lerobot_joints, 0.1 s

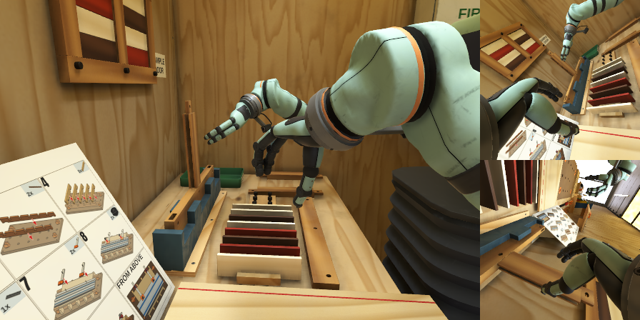R joints 36 34 -18 101 76 -60 -63, 585 -135 229, 84 8 -54, -6 100 5, 56, tips 12 4 105, 17 73 106, 3 73 106. L joints 17 37 4 124 95 -91 10, 431 205 227, 22 -26 -94, -60 72 -34, 59, tips 12 -4 105, 17 -75 106, 4 -75 105. Torso joints 316. Base. Camera 451 593 353, 9 -97 -24, -100 -9 -1
{"right_j1.pos": 35.7, "right_j2.pos": 34.1, "right_j3.pos": -18.1, "right_j4.pos": 100.8, "right_j5.pos": 75.9, "right_j6.pos": -60.1, "right_j7.pos": -62.7, "right_grip.pos": 70, "right_thumb_x.pos": 12.4, "right_thumb_y.pos": 4.1, "right_thumb_z.pos": 104.7, "right_index_x.pos": 17.3, "right_index_y.pos": 73.1, "right_index_z.pos": 105.8, "right_middle_x.pos": 3.1, "right_middle_y.pos": 72.9, "right_middle_z.pos": 105.5, "left_j1.pos": 16.6, "left_j2.pos": 37.1, "left_j3.pos": 3.7, "left_j4.pos": 124.3, "left_j5.pos": 94.8, "left_j6.pos": -90.8, "left_j7.pos": 9.7, "left_grip.pos": 73, "left_thumb_x.pos": 12.4, "left_thumb_y.pos": -3.6, "left_thumb_z.pos": 104.6, "left_index_x.pos": 17.4, "left_index_y.pos": -75.0, "left_index_z.pos": 105.5, "left_middle_x.pos": 3.7, "left_middle_y.pos": -74.9, "left_middle_z.pos": 105.2, "t1.pos": 316.4, "forward.pos": 0.0, "left.pos": 0.0, "turn_left.pos": 0.0}

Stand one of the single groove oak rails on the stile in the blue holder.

{"right_j1.pos": 35.5, "right_j2.pos": 34.3, "right_j3.pos": -16.8, "right_j4.pos": 104.5, "right_j5.pos": 70.9, "right_j6.pos": -63.4, "right_j7.pos": -48.5, "right_grip.pos": 70, "right_thumb_x.pos": 12.4, "right_thumb_y.pos": 5.1, "right_thumb_z.pos": 104.7, "right_index_x.pos": 17.3, "right_index_y.pos": 74.6, "right_index_z.pos": 105.8, "right_middle_x.pos": 3.1, "right_middle_y.pos": 73.8, "right_middle_z.pos": 105.5, "left_j1.pos": 16.7, "left_j2.pos": 37.1, "left_j3.pos": 3.6, "left_j4.pos": 124.1, "left_j5.pos": 94.8, "left_j6.pos": -90.8, "left_j7.pos": 9.6, "left_grip.pos": 73, "left_thumb_x.pos": 12.5, "left_thumb_y.pos": -3.8, "left_thumb_z.pos": 104.7, "left_index_x.pos": 17.4, "left_index_y.pos": -74.7, "left_index_z.pos": 105.5, "left_middle_x.pos": 3.8, "left_middle_y.pos": -74.7, "left_middle_z.pos": 105.2, "t1.pos": 316.3, "forward.pos": 0.1, "left.pos": 0.0, "turn_left.pos": 0.0}
